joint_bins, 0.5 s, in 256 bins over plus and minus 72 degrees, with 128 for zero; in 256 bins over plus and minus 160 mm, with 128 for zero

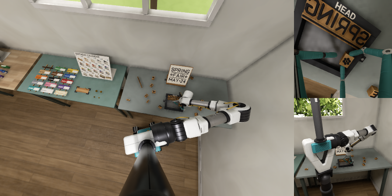R joints 14 97 -62 131 59 -51 161, 277 -468 4, -1 -1 -100, -40 -92 1, 43, tips 0 -26 171, 26 13 172, -25 13 172. Torso joints 464. Base. Camera 30 -25 1123, 36 -8 -93, -24 -97 -1

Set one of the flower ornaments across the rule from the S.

128 129 128 129 129 128 128 74 128 123 130 134 131 131 122 131 131 128 128 128 128
